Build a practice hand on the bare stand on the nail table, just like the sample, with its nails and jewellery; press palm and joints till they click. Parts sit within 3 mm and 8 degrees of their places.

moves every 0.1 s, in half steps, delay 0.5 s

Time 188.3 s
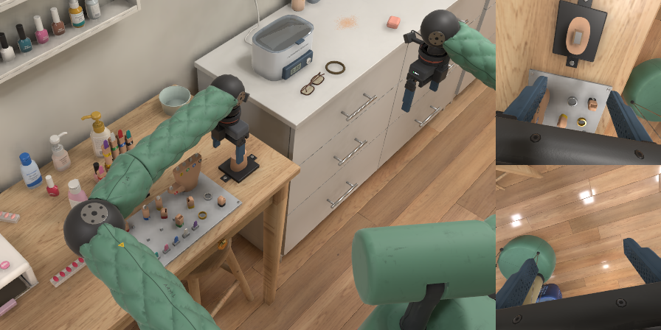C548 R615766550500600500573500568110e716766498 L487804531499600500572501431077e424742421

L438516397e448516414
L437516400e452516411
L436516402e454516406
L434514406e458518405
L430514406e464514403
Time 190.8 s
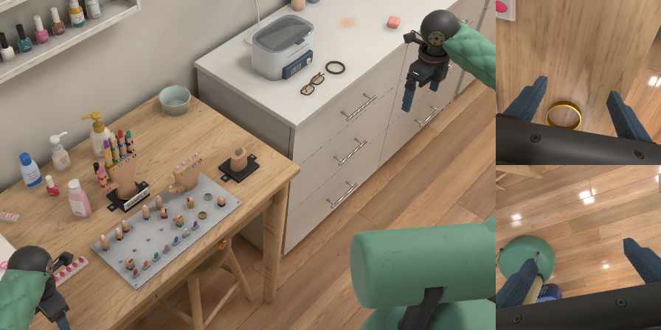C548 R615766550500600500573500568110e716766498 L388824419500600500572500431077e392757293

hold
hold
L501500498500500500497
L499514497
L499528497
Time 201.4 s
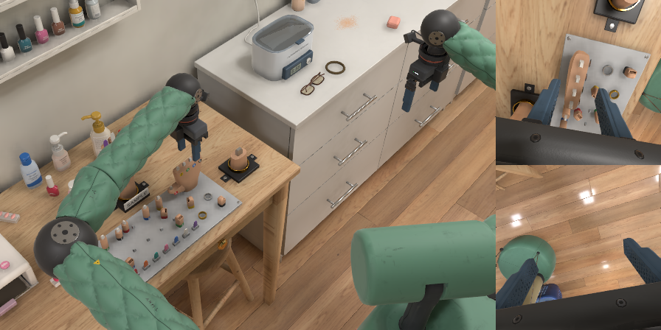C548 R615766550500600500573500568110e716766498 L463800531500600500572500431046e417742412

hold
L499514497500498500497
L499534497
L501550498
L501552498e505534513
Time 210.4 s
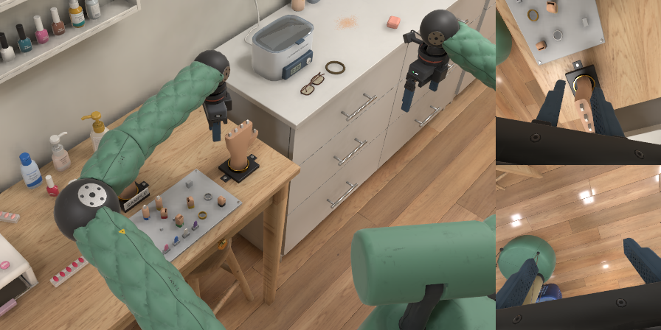C548 R615766550500600500573500568110e716766498 L480786535501600501482500598034e428722418

L429526438500576500500
L426528435499578502500
L427526437499576502500e464530443
L429526438500574500500e467528442
L430526436500576500500e468534443
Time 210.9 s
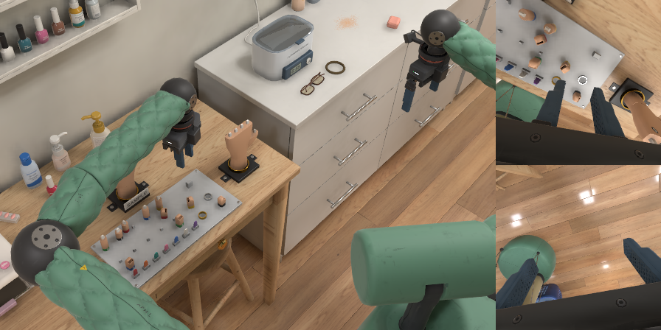C548 R615766550500600500573500568110e716766498 L459794517501600501556499583034e409732397

L426526435500578500500e470534439
L425526437500578500500e473532438
L429526438500576500500e476530439
L430526436499576502500e479530443
L432524440499572502500e482528446
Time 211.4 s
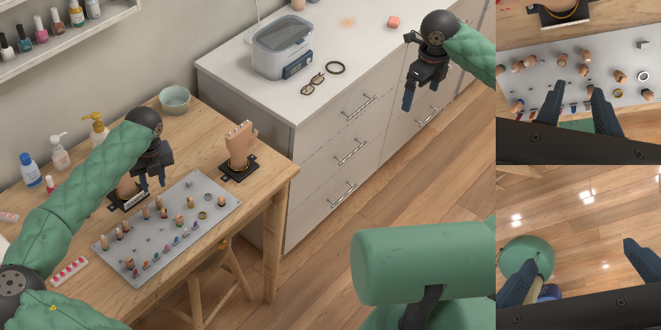C548 R615766550500600500573500568110e716766498 L441801502501600500594499534034e400738382

L438522447500566500500e485526450
L454518460500550500500e490520463
L468510473500532500500e494514478
L487502485500516500500
L494498493
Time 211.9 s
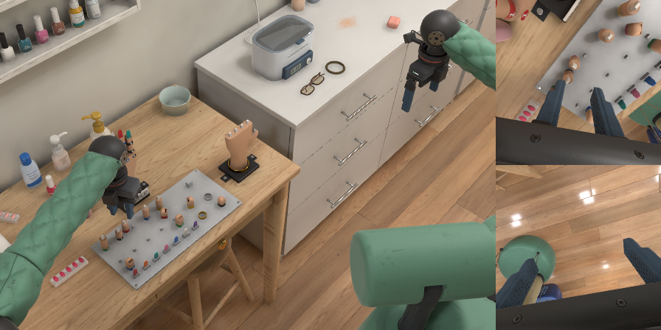C548 R615766550500600500573500568110e716766498 L420810484500600500591500459034e391747359

hold
hold
hold
hold
L501498498
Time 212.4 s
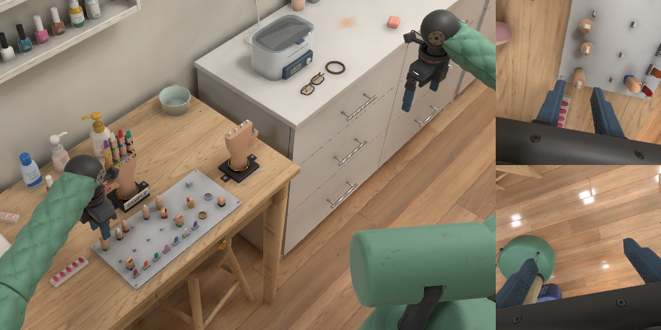C548 R615766550500600500573500568110e716767498 L411813477501600500573499431034e389749352

L503498499
hold
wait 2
L502510496502502501497
L502524496502506501500
L502538496500508500500
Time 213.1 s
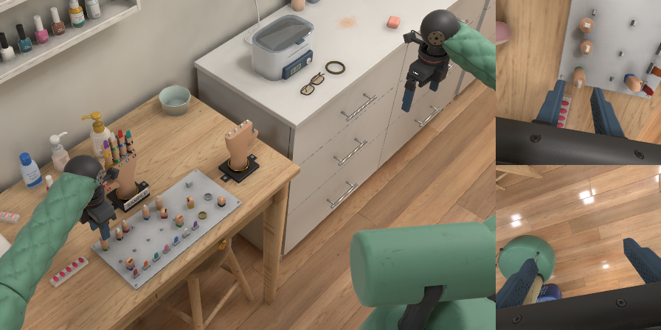C548 R615766550500600500573500568110e716767498 L411813477500600500573499432034e389749353

L501544498500506500500
L501536498500506500500
L499522497e501508512
L499510497
hold
hold
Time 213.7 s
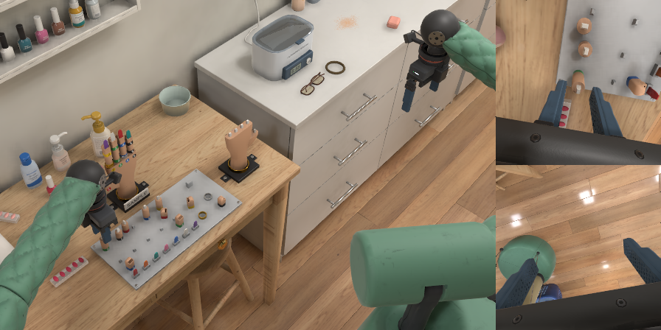C548 R615766550500600500573500568110e716767498 L412818477500600500570500429031e389752353

L501498498500500500469
hold
hold
hold
hold
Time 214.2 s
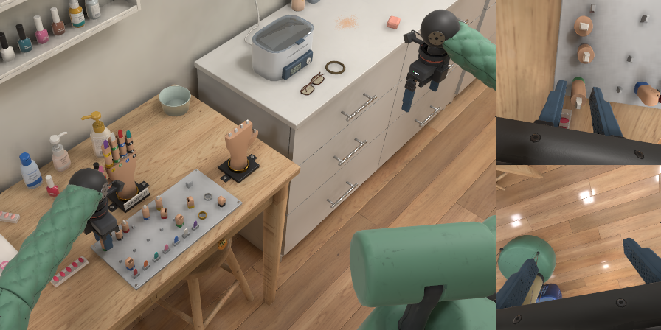C548 R615766550500600500573500568110e716767498 L412824477500600500569500427031e389754353

hold
L500476496
L501452498
L512424507
L528408521e511462535
L550412540e516460557
L568432554e522466575
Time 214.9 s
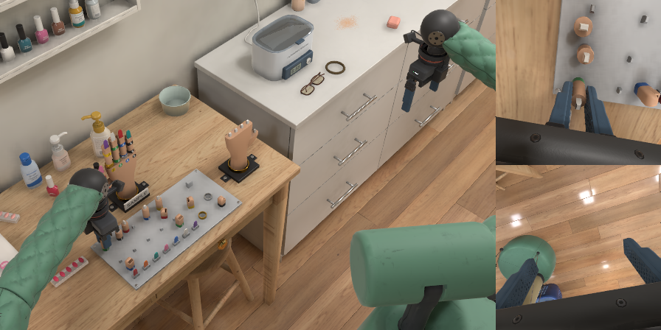C548 R615766550500600500573500568110e716767498 L412824477500600500569500427017e389754353

L579454565500498500500e526480590
L583464569e531484594
L585468570e534486596
L588468569500498500500e540484598
L588468569e543484595
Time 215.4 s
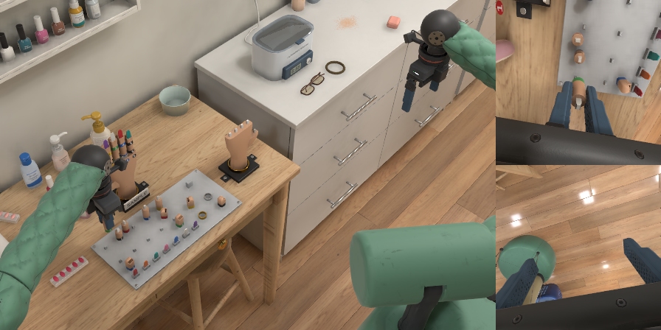C548 R615766550500600500573500568110e716767498 L417807482500600500569500427017e391746358

L586470568502498501500e548486595
L584468567e551492594
L586468568501498498500e555492594
L584470567e559492594
L583470569502498501500e565490592
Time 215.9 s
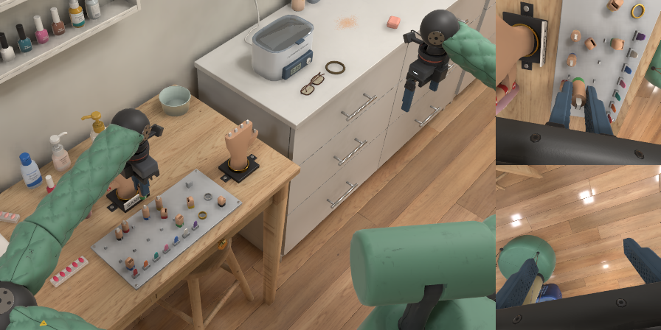C548 R615766550500600500573500568110e716766498 L439797500500600499570499428017e398740380

L587468571502498501500e571490592
L586468568e576488590
L586468568500498500500e580494587
L582470567e583496584
L579474563e582498577
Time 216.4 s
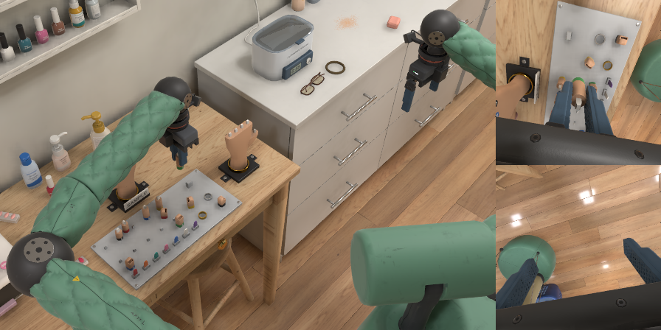C548 R615766550500600500573500568110e716766498 L464789521500600499571499429017e415734407

L570480555503498499500e575500568
L548498536
L523512517
L505510504
L501500498
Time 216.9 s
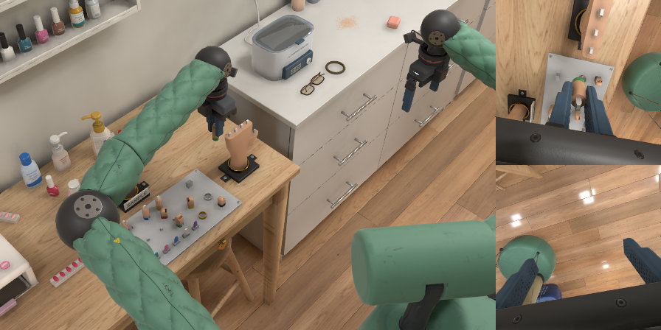C548 R615766550500600500573500568110e716766498 L486782540500600499572499431017e434730427

hold
hold
L501498498499506502500
L501500498499514502500
L501500498500516500500
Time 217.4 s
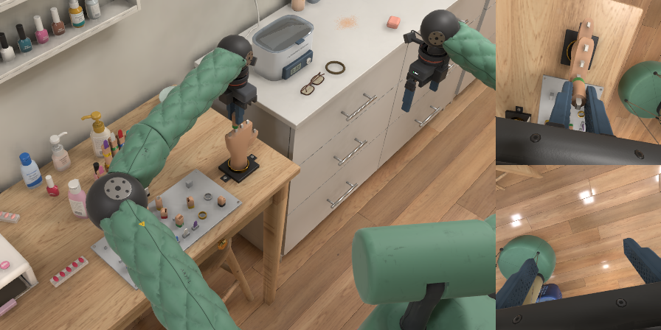C548 R615766550500600500573500568110e716766498 L495782547501600500573499431017e439731432

L499500497501512498500
L499502497
L500506496500502500500
L502512496
L502518496
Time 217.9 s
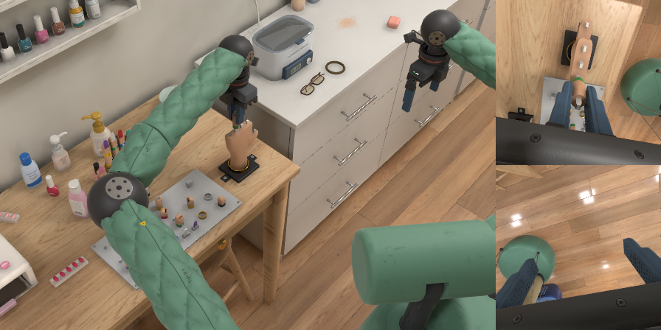C548 R615766550500600500573500568110e716766498 L495783547500600499569500428017e440732433

L499520497
L500518496
L500510496
L500508496
L499502497e513504510
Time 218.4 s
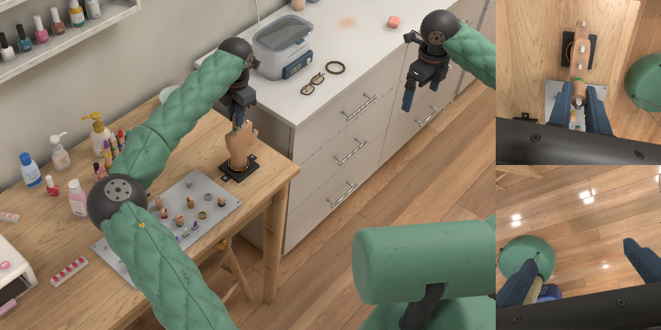C548 R615766550500600500573500568110e716766498 L495785547500600499565499424017e439733433

L500498496
L500496496
hold
hold
L502508496
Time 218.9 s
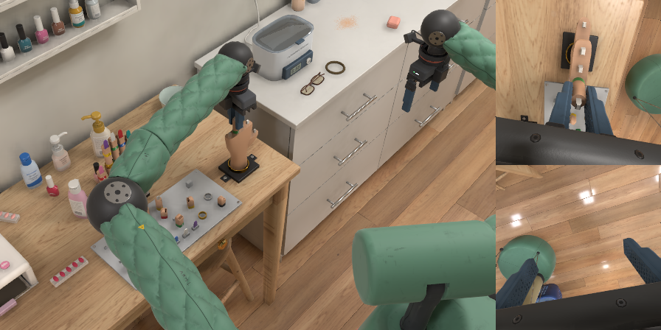C548 R615766550500600500573500568110e716766498 L495787547500600500565500424017e439735433

L502516496
L502518496
hold
L499510497
L499502497
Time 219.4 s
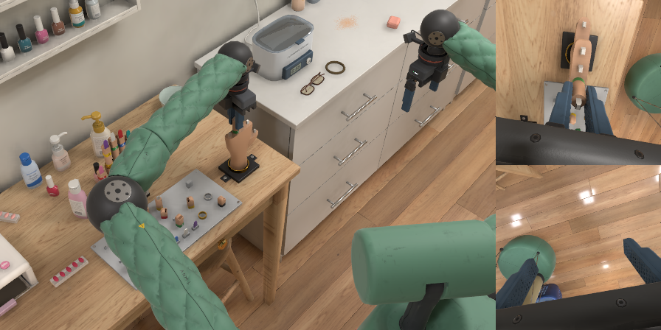C548 R615766550500600500573500568110e716766498 L495787547500600500565500424017e439734433

L500500496
hold
hold
L502486496
L502474496
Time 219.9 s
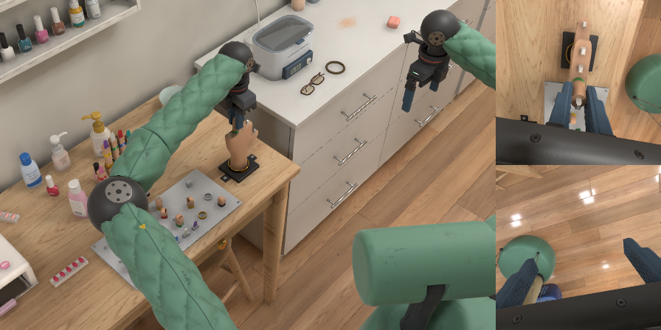C548 R615767550500600500573500568110e715766498 L495787547500600499565499424017e439735433

L500466496
L500468496
L499480497e517494512
hold
hold
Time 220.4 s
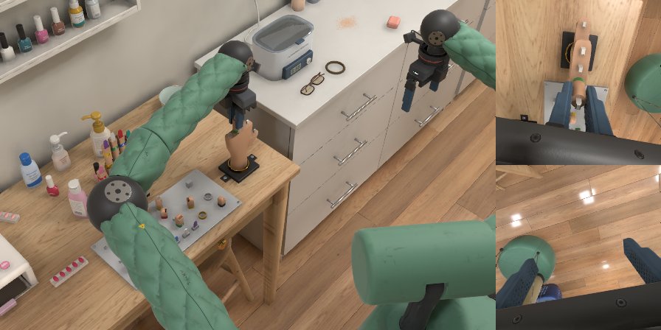C548 R615766550500600500573500568110e716766498 L495785547500600499565499424017e439734433

hold
L500506496
L500516496503500499500
L499522497
L499520497
